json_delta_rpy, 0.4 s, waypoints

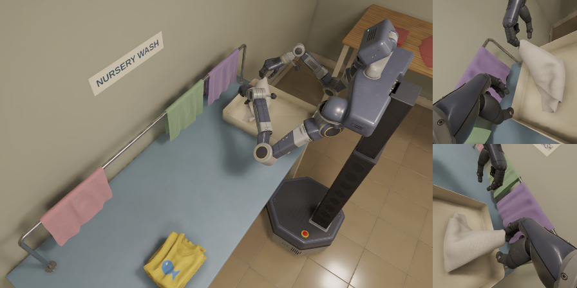R 559 -175 1006, 26 6 -96, 61 76 21, 32, tips 15 23 124, 23 70 126, 6 70 125, -10 40 66, -22 39 60. L 557 58 1007, 28 -5 -96, -62 76 -22, 32, tips 15 -24 124, 23 -70 125, 6 -70 125, -10 -40 66, -21 -39 59. Base. Camera -25 1192 2218, 34 -51 -79, -81 -59 3

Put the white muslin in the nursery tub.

{"right": {"position": {"x": -7.8, "y": -1.9, "z": 6.6}, "rotation": {"roll": 1.0, "pitch": -2.1, "yaw": 1.2}, "thumb": {"thumb_x": -0.2, "thumb_y": -0.6, "thumb_z": 0.4}, "index": {"index_x": 0.0, "index_y": -0.4, "index_z": 0.0}, "middle": {"middle_x": 0.2, "middle_y": -0.2, "middle_z": -0.1}, "ring": {"ring_x": 0.0, "ring_y": 0.0, "ring_z": 0.1}, "little": {"little_x": 0.2, "little_y": 0.0, "little_z": 0.1}}, "left": {"position": {"x": -6.0, "y": 5.7, "z": 5.8}, "rotation": {"roll": -1.6, "pitch": -1.5, "yaw": -1.2}, "thumb": {"thumb_x": -0.1, "thumb_y": 0.4, "thumb_z": 0.1}, "index": {"index_x": 0.3, "index_y": -0.6, "index_z": 0.5}, "middle": {"middle_x": -0.3, "middle_y": -0.3, "middle_z": 0.0}, "ring": {"ring_x": -0.1, "ring_y": 0.1, "ring_z": 0.0}, "little": {"little_x": 0.0, "little_y": -0.1, "little_z": -0.2}}, "base": {"forward": 0.0, "left": -0.3, "turn_left": 0.0}}
